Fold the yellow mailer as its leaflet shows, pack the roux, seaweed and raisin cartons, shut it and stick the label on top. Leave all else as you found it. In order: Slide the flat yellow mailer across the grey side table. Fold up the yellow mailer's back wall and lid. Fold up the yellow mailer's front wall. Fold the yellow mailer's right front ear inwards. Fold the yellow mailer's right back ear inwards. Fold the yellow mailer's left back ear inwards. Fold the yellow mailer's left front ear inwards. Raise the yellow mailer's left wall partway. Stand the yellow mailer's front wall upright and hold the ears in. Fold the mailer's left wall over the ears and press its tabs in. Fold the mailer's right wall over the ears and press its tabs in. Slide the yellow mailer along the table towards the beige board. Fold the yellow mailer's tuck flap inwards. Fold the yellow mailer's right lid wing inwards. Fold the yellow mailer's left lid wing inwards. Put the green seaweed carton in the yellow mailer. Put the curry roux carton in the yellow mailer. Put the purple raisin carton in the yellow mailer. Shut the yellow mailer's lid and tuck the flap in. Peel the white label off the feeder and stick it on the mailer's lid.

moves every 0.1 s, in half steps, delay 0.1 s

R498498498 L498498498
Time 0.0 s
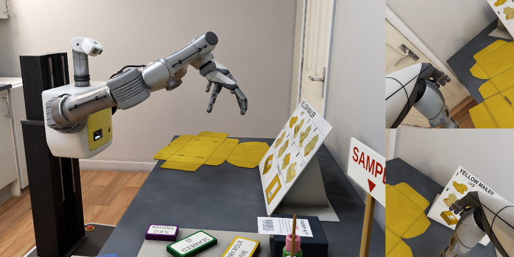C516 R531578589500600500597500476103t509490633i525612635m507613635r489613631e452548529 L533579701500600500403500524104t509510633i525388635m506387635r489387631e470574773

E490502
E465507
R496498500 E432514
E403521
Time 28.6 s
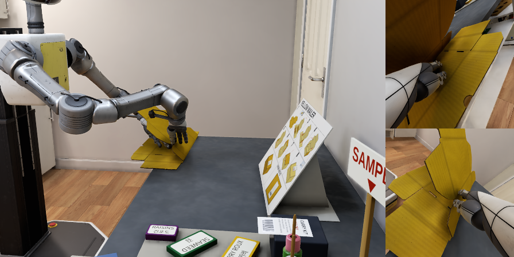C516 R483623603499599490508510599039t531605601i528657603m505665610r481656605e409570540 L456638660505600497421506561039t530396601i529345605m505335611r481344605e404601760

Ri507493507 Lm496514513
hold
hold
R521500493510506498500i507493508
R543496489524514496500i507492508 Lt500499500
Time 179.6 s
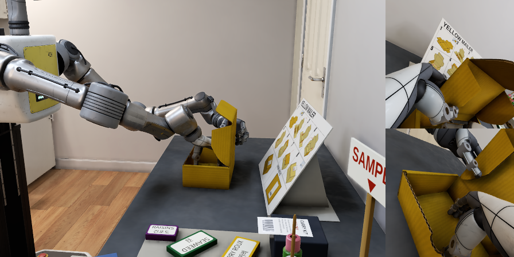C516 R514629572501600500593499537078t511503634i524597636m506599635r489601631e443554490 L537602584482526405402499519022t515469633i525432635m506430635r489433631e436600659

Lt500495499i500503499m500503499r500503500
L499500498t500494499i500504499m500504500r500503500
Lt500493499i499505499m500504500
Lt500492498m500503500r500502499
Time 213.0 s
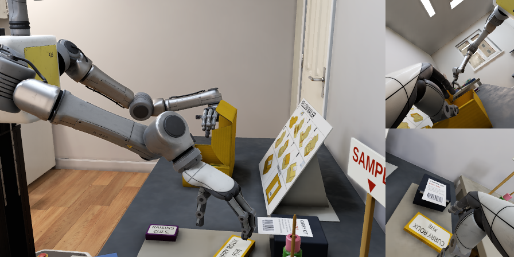C516 R517608437508600505589496454093t510497634i524604637m507608636r488608632e404531442 L514605617486559420511581558023t515469635i525430635m506429635r489429631e442590668

R504498500501502502500t501504500i500496498m500496500r500496500
R504498500501502502500t501504500i500499499m500496500r500496500
R503498501502502504500i500497500m500495500r500496500
R503498501t501504500i500495500m500495500r500496500
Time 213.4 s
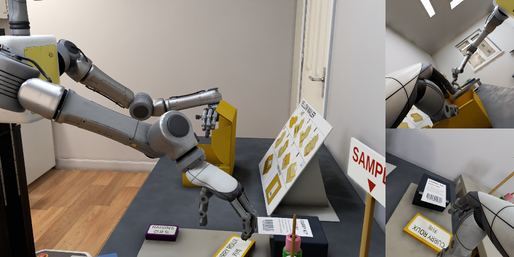C516 R518608437506600506588498453084t511502634i524602635m507603636r488602632e406531443 L514605617486559420511581558023t515469635i525430635m506429635r489429631e442590668

R505500502501502502500t501504500m500495500r500496500
R503510501t501504500i501496500m500495500r500495500
R503522501501502502500t501503500i501497500m500495500r500495500
R500540500t500502500i500499500m500499500
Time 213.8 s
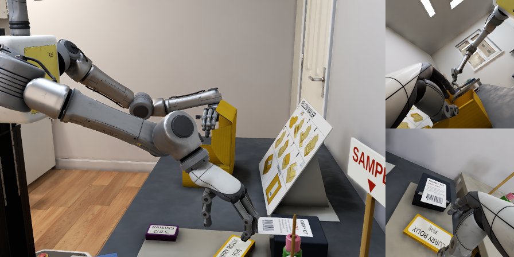C516 R519610437504600507588499452074t511506634i525596636m507597636r489597631e409533444 L514605617486559420511581558023t515469635i525430635m506429635r489429631e442590668

R499554503t500507500i500496500m500499500
R496556502t500501500i499500500
R498548501t500504500i500497500m500497500
R498538501t500498500i500501500m500498500e516524515
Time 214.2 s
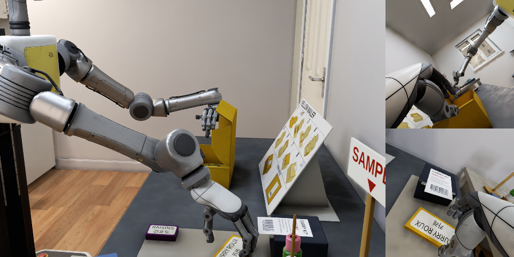C516 R519622437504600507587500451068t512510634i525593636m507595636r489595632e411540446 L514605617486559420511581558023t515469635i525430635m506429635r489429631e442590668

R496530502t500498500
R496516502
hold
R499496503
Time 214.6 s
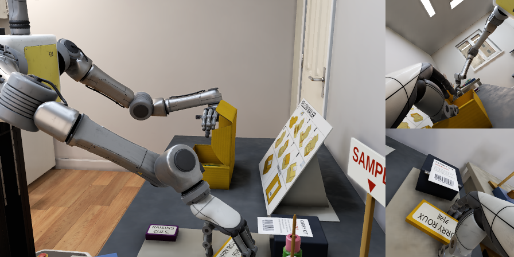C516 R519627437504600507587500451069t512508634i525594636m507594635r489595632e412542447 L514605617486559420511581558023t515469635i525430635m506429635r489429631e442590668

Rt500501500i500499500m500498500r500499500
Rt500502500m500499500r500497500
Rt500507500i500496500m500498500
Rt500501500i500498500
Rt500503500i500498500m500498500r500497500
Rt500500499r500499500
Rt500501500r500498500
Rt500506500i500496500m500498500
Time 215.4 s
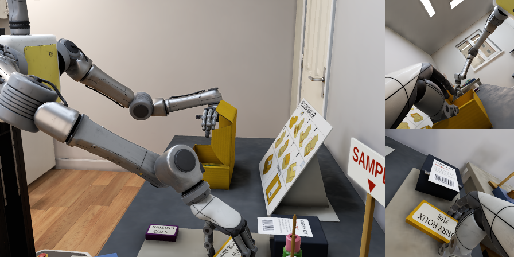C516 R519627437504600507587500451062t512513634i525591636m506591636r489590632e412542447 L514605617486559420511581558023t515469635i525430635m506429635r489429631e442590668

Rt500502501i500497500m500497500r500497500
Rt500501500i500499500m500499500r500497500
Rt500505500i500498500m500499500r500495500
Rt501510499i500496500m500498500
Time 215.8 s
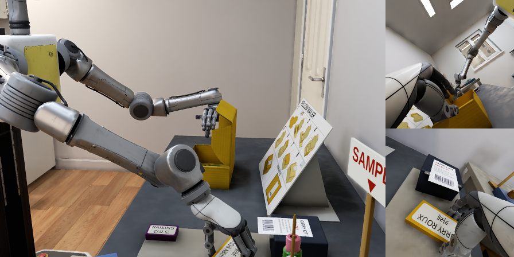C516 R519627437504600507587500451058t513514634i525589636m506589636r489588632e412542447 L514605617486559420511581558023t515469635i525430635m506429635r489429631e442590668

Rt501512498i500495499m500497499r500498500
Rt501512498i500493499m500496499
Rt500512498m500495499r500497499
Rt500511499
Rt500511499
Rt500512499m500497500r500498500
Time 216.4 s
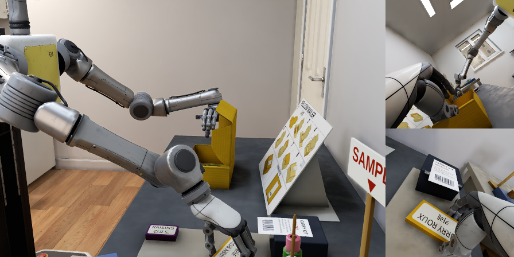C516 R519627437504600507587500451055t513516634i525587635m506588635r489587631e412542447 L514605617486559420511581558023t515469635i525430635m506429635r489429631e442590668

Rt500512499
Rt500512499
Rt500512499
Rt500512499
Rt500512499i499494500m500496499
R497494503t500512499
R497474503t500512499
R498450501t500512499
R498434501t500512498
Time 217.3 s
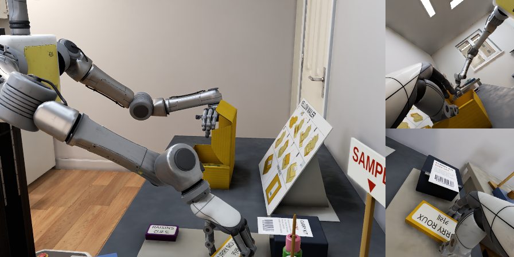C516 R519626437504600507587500451055t513516634i525588635m507588635r489587631e411541447 L514605617486559420511581558023t515469635i525430635m506429635r489429631e442590668

R494428505t500512498
R486430517t500512498
R476440535t500512499
R465454559t500512499e478466486
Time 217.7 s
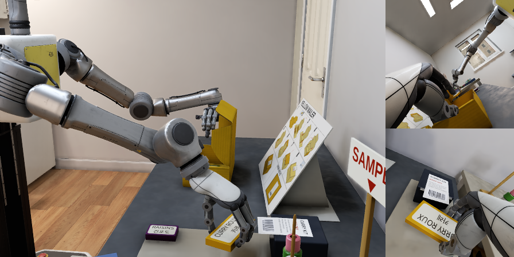C516 R518610439504600507587500451055t513516634i525588635m507588635r489587631e406531443 L514605617486559420511581558023t515469635i525430635m506429635r489429631e442590668

R454468578t500512499
R449478591t500512499
R450484597501496502500t500512499
R458490602501492502500t500512499
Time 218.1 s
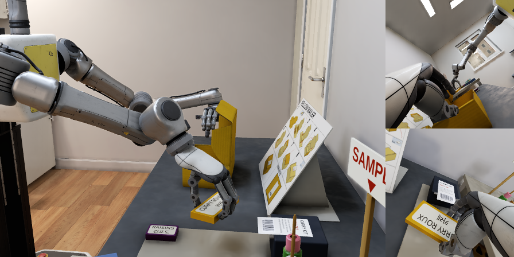C516 R508603456505600506587499451055t513516634i525587635m507588635r489587631e400527439 L514605617486559420511581558023t515469635i525430635m506429635r489429631e442589668

R466494605501490502500t500512498e511498506
R472498609501488502500t500512498e524504513
R476500612501486502500t500512498e529508515
R476500612501486502500t500512499e532514516
